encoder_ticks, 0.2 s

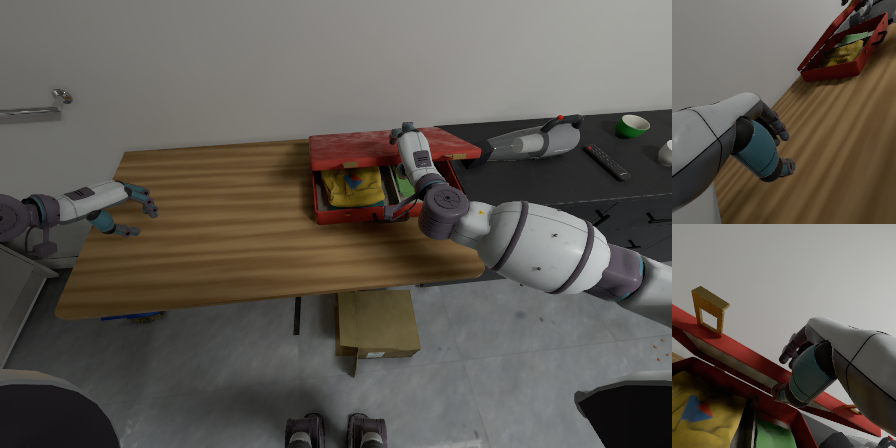R joints 44 54 -66 120 -34 -54 92, 679 -159 216, 75 9 -66, 66 7 75, 40, tips 22 27 153, 30 88 155, 6 88 154. L joints -53 83 36 114 93 -20 -22, 506 480 153, 17 -10 -98, -86 47 -20, 35, tips 21 -30 153, 30 -85 155, 6 -86 154. Torso joints 560. Base. Head 0 56. Camera 111 0 728, 56 0 -83, 0 -100 0
2550,2659,1302,3418,1657,1429,3092,40,22,27,153,30,88,155,6,88,154,1442,2990,2452,3342,3110,1824,1799,35,21,-30,153,30,-85,155,6,-86,154,560,0,0,2048,2049,2687

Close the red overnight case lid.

2528,2656,1303,3412,1616,1431,3112,39,22,28,154,30,89,155,6,88,154,1442,2990,2452,3342,3110,1824,1799,35,21,-30,153,31,-85,155,6,-86,154,560,0,0,2048,2050,2687
